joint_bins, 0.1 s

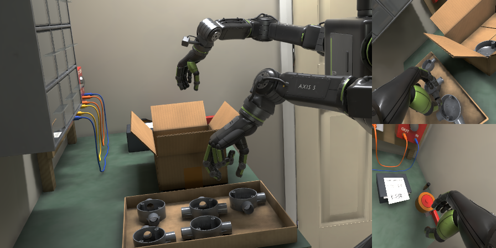R joints 106 59 -99 104 63 -92 88, 520 -355 196, -1 1 -100, 70 -71 -1, 50, tips 15 14 124, 21 79 125, 4 79 125, -12 80 122, -28 82 109. L joints 70 69 -75 124 51 -69 58, 461 263 90, 0 0 -100, -100 3 0, 32, tips 15 -23 124, 24 -70 125, 6 -71 125, -10 -40 66, -21 -40 59. Torso joints 368. Base. Camera 559 1201 450, -1 -97 -24, -100 3 -8

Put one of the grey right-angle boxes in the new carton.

128 128 128 128 128 128 128 133 128 128 128 128 128 128 128 128 128 128 128 128 128 128 128 122 127 126 126 121 132 132 68 128 124 128 128 132 129 128 131 128 128 128 128 128 128 128 128 128 128 128
